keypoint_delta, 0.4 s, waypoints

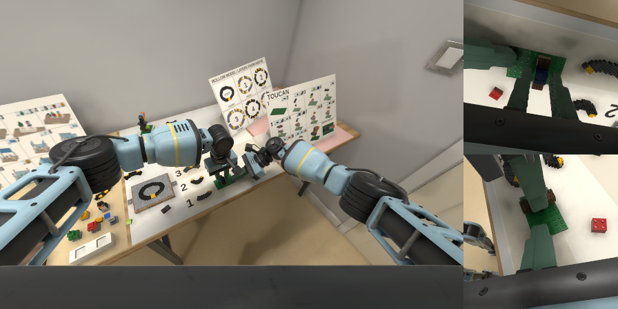R 12 569 383, -76 60 -23, -28 0 96, 0. L -38 548 370, 0 100 0, -88 0 -47, 24. Base. Head 0 48. Camera 587, 0 74 67, 100 0 0

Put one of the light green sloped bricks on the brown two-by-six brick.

R499504499502501500502501500 L497458499494500498505500503
